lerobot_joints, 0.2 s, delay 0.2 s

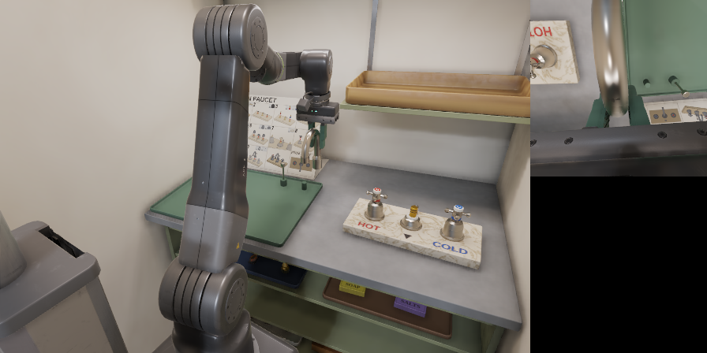R joints -14 33 65 0 79 6, 613 74 230, 5 1 -100, -15 99 0, 20. Torso joints 438. Camera -201 -345 609, 70 53 -47, 58 -81 -6
{"j1.pos": -14.4, "j2.pos": 33.2, "j3.pos": 65.2, "j4.pos": -0.1, "j5.pos": 78.9, "j6.pos": 5.9, "grip.pos": 18, "t1.pos": 438.2}

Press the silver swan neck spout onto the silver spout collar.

{"j1.pos": -4.6, "j2.pos": 30.7, "j3.pos": 68.1, "j4.pos": 0.2, "j5.pos": 79.7, "j6.pos": -2.7, "grip.pos": 7, "t1.pos": 438.2}
